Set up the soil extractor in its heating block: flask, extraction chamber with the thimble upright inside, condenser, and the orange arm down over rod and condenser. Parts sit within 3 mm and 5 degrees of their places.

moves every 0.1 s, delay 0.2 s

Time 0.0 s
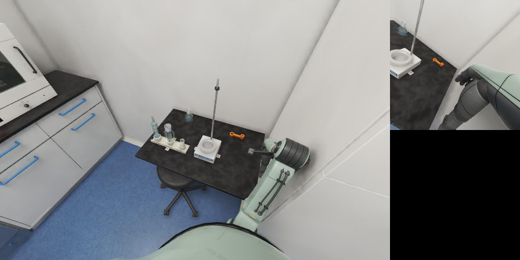C546 R578647346500600500540500592115t519487648i527625649m505626650r484626645e536657276

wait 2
Ri501500500m501500500r500488501
Ri502500500m502500500r500451492
Ri503500500m502500500r502430465
Rm502500500r503440438
Rr504472445
Rr501494469
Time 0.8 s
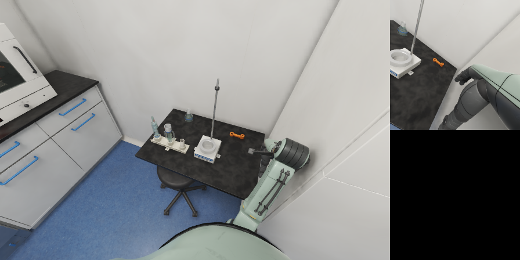C546 R578647346500600500540500592115t519487648i530625649m507626650r484563624e536657276

hold
Ri500499500
R496500503501499499500t500504501i500494501m500496500
R489499507501498498500t500507501i500491501m500493500
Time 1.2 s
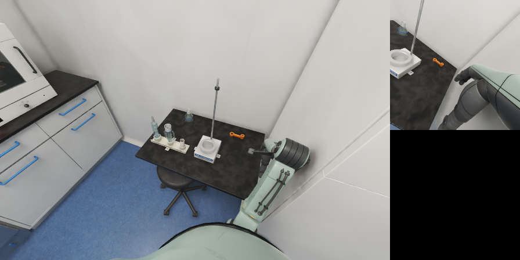C546 R578647346500600500540500592115t519487647i530625649m508626650r486548580e536657276

R480497513502496497500t500510501i500489500m500490500
R470496520504494496500t500510500i500489500m500489500
R463496525506493494500t500510500i500490500m500489500
R459496528507492494500t500510500i501490500m500489500
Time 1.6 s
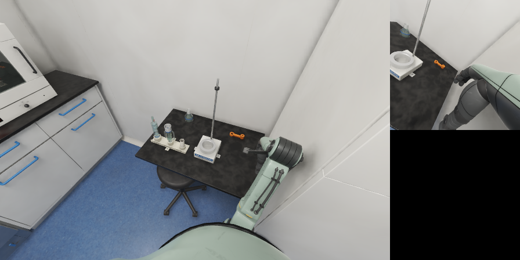C546 R572647350504600503535496593100t520496649i530613650m508617650r486548580e531658276

R457496529507491494500t500511500i500489500m500489500
R457495529507491494500t500511500i500489500m500489500
R458495529508491495500t500511500i500496500m500494500
R458496529508491495500t500503500i500497500m500495500
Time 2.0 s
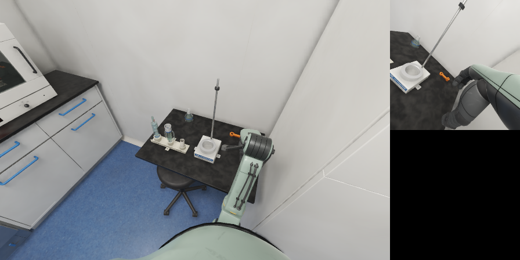C546 R554645363512598513523484596073t520509649i531600650m508603650r486548580e522660277

R459496530508491495500t500503500m500496500
R460495532508491496500t500501500i500498500m500499500
R463494534507491497500t500508499i500495499m500496499r500500497
R465494536507492497500t500502500i500499500m500499500r500500499
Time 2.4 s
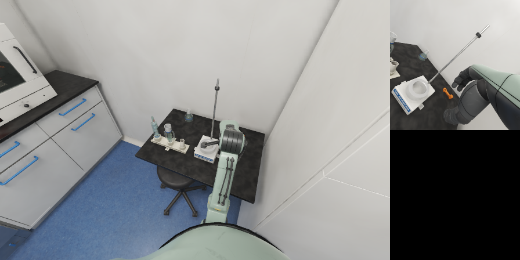C546 R536642377518595526508472596061t520515649i530595650m508596650r486548580e515660279

R468494539506492497500t500503500i500498500m500497500
R470492541506492498500t500498500i500502500m500501500r500500502
R473492542505493498500r500500501
R476492544505494498500
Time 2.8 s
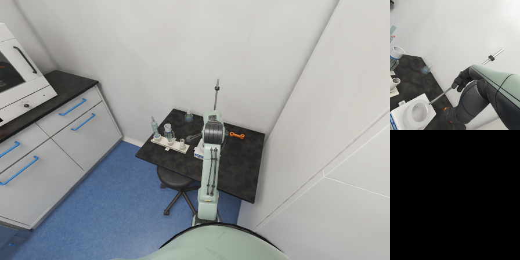C546 R521639394519591536494464593055t520519649i531593650m508594650r486548579e510657286

R478491545504494499500
R481490547503494500500
R484489548503494500500
R487489549502495500500
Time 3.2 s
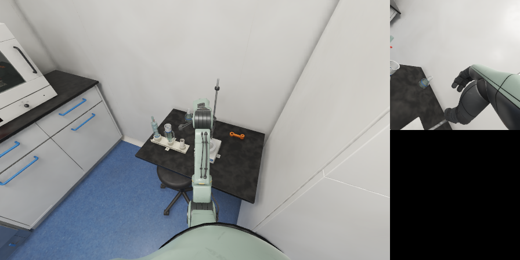C546 R510636414518589542485460590058t520518648i531594650m508595649r486548580e508650299

R488489549502496500500
R488489549502496500500
R489489549502495500500
R491489548501495500500
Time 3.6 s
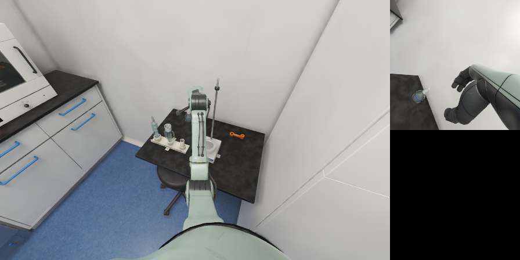C546 R503631436515588545478459588058t520518648i531594650m508595649r486548580e506638314

R492489545501496500500
R492490541502497500500
R492491538502497500500
R493492534501497500500
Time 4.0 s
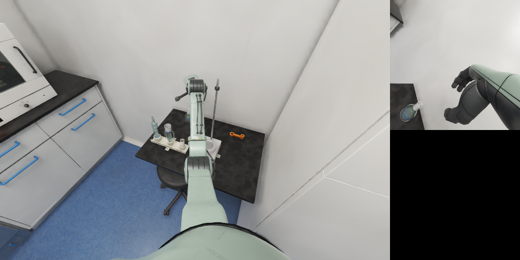C546 R498627457513588546472459587058t520518648i531594650m508595649r486548580e505621328

R495492529501497500500
R496493526
R497494522502499500500
R498496516501498500500
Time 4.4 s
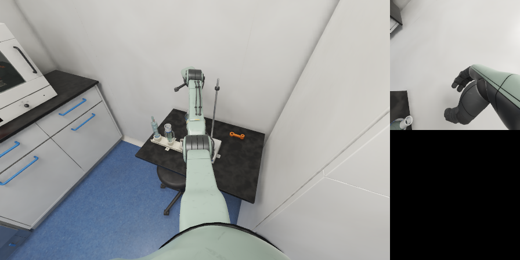C546 R495624471511588547468458585058t520518648i531594650m508595649r486548580e505604337

R500498508
hold
hold
hold
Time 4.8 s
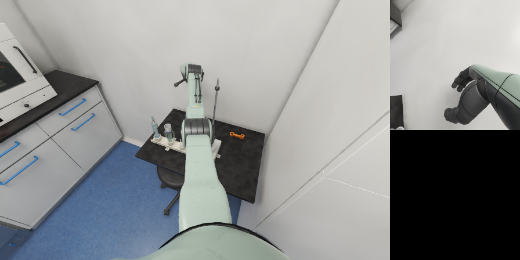C546 R493622477510587548466458584058t520518648i531594650m508595649r486548580e505595340

hold
hold
R501501501
R501505500e500505500
R500510500e500513500
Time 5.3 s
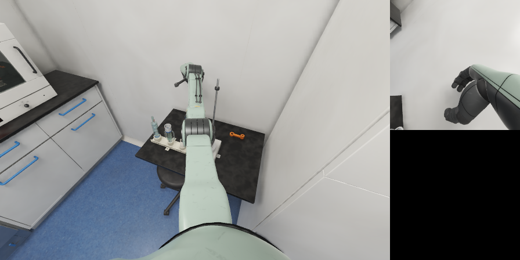C546 R494622477510587548466458584058t520518648i531594650m508595649r486548580e505595340

R500516500e500518500
R500520501e500521500
R500524500e500523499
R500528500e500525499
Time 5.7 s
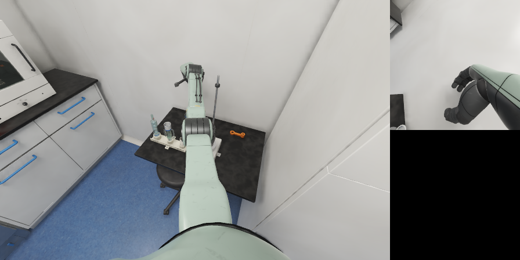C546 R494622477510587548466458584058t520518648i531594650m508595649r486548580e505597340

R500526500e500524499
R500523500e500523499
R500522500e500523499
R500522500e500523500
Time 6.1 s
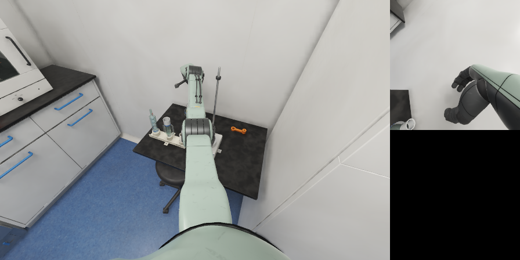C546 R494624477510587548466458584058t520518648i531594650m508595649r486548580e505597340

R500521500e500523500
R500522500e500523500
R500522500e500523500
R500522500e500523500
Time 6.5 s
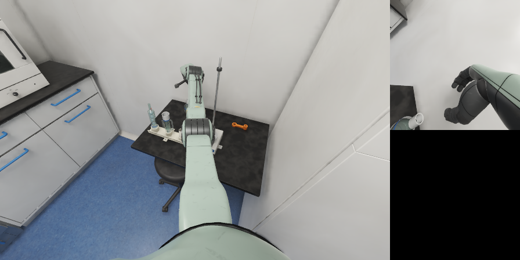C546 R494624477510587548466458584058t520518648i531594650m508595649r486548580e505597340

R500521500e500523500
R500522500e500523500
R500521500e500522500
R500521500e500522500
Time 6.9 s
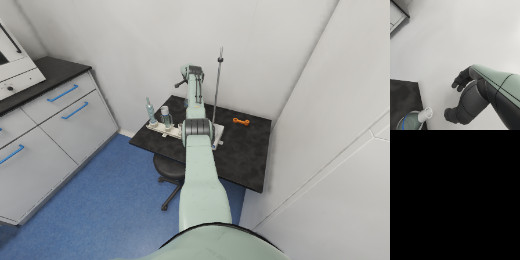C546 R494624477510587548466458584058t520518648i531594650m508595649r486548580e505597340

R500519500e500522500
R500515500e500520500
R500509500e500512500
R500504500
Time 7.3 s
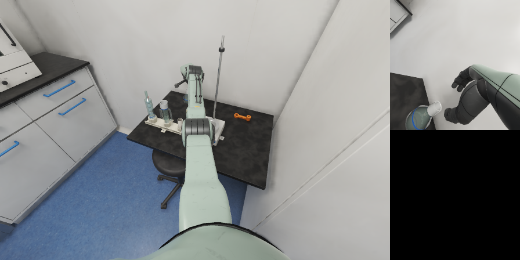C546 R494623477510587548466458584058t520518648i531594650m508595649r486548580e505597340

hold
hold
hold
R499507500t500501500i500499500m500499500
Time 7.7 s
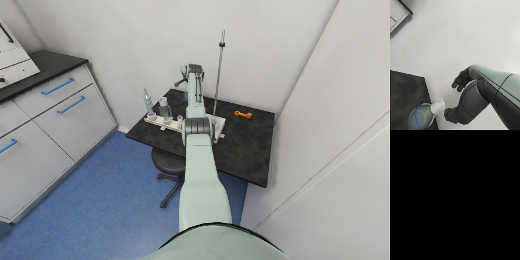C546 R494622477510587548466458584058t520518648i531594650m508595649r486548580e505595340

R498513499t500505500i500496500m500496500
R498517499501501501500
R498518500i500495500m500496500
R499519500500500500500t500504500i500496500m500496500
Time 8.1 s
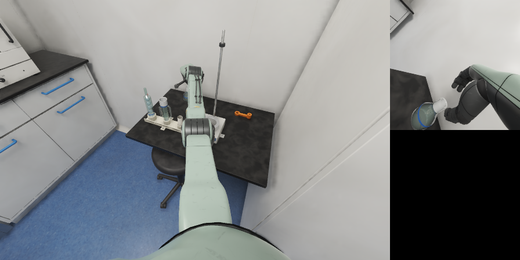C546 R493626477510587548466457584053t520520648i531592650m508593649r486548580e504597340

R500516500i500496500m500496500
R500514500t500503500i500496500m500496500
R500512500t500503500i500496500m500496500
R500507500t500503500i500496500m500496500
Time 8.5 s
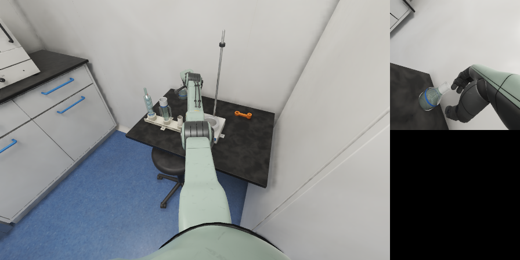C546 R493634477510587548467457584044t520525648i530587650m508588649r486548580e504598339

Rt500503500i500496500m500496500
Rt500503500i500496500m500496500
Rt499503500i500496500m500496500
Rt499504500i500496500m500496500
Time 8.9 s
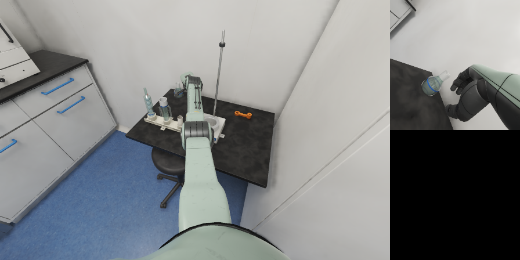C546 R493636477510587548467457584035t520528648i530582650m508583649r486548580e504598339

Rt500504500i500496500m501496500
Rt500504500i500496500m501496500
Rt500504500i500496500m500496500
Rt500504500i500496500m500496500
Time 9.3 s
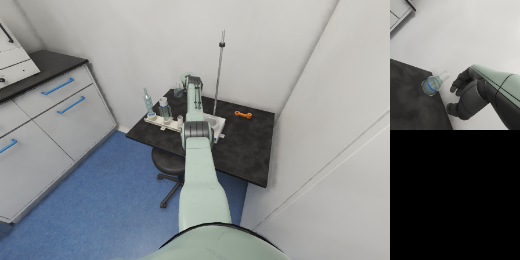C546 R493636477510587548467457584026t519532648i530577650m508578649r486548580e504598339

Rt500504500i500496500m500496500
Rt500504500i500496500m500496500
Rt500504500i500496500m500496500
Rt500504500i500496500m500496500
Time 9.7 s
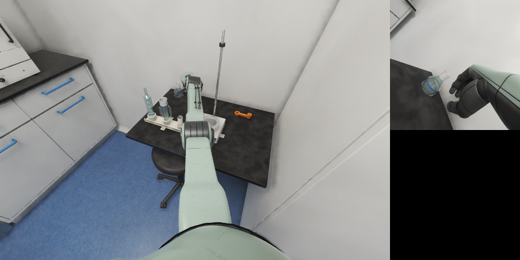C546 R493636477510587548467457584017t520537648i530572650m508573649r486548580e504598339

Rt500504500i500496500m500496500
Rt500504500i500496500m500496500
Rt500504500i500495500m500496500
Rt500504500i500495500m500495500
